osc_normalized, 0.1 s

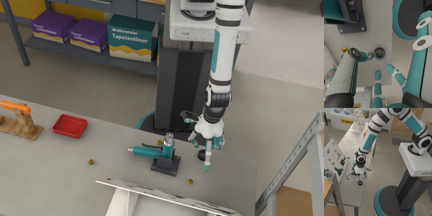R 514 39 891, 0 0 -100, -27 96 0, 44, tips 0 -30 146, 112 -37 129, 17 24 146, -18 24 146, -112 -37 129. Base. Camera 1163 -165 1779, -68 3 -73, -1 100 6

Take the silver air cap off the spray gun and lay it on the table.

[0.017, -0.057, 0.111, -0.005, -0.007, -0.103, 0.47, 0.000, 0.025, -0.015, 0.000, 0.000, 0.000, -0.012, -0.014, -0.009, 0.006, -0.020, -0.008, 0.007, 0.001, 0.007, 0.000, 0.000, 0.000]
